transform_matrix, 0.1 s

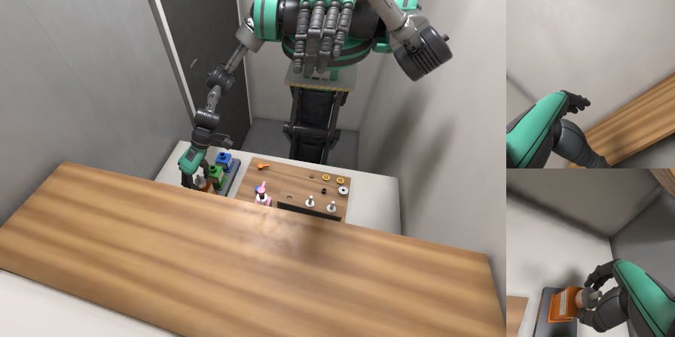R 570 -319 168, -1 0 -100, 90 -43 -1, 34, tips 15 22 125, 24 71 125, 6 72 125, -10 42 56, -22 42 51. L 582 2 624, 49 0 -87, -87 0 -49, 96, tips 15 12 123, 21 -106 124, 4 -106 125, -13 -107 122, -28 -104 102. Base. Camera 980 46 855, -57 -23 -78, -28 96 -8
right matrix: 0.427 0.904 -0.014 0.570 0.904 -0.427 -0.002 -0.319 -0.008 -0.012 -1.000 0.168; gripper: 0.034; thumb: 0.015 0.022 0.125; index: 0.024 0.071 0.125; middle: 0.006 0.072 0.125; ring: -0.010 0.042 0.056; little: -0.022 0.042 0.051
left matrix: 0.004 -0.869 0.495 0.582 -1.000 -0.004 0.001 0.002 0.001 -0.495 -0.869 0.624; gripper: 0.096; thumb: 0.015 0.012 0.123; index: 0.021 -0.106 0.124; middle: 0.004 -0.106 0.125; ring: -0.013 -0.107 0.122; little: -0.028 -0.104 0.102
base: 0.000 0.000 0.000

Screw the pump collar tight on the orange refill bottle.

right matrix: -0.056 0.998 -0.002 0.571 0.998 0.056 0.000 -0.319 0.000 -0.002 -1.000 0.169; gripper: 0.042; thumb: 0.015 0.018 0.125; index: 0.024 0.075 0.125; middle: 0.006 0.075 0.125; ring: -0.010 0.041 0.059; little: -0.021 0.039 0.054
left matrix: 0.004 -0.869 0.495 0.582 -1.000 -0.004 0.002 0.002 0.000 -0.495 -0.869 0.624
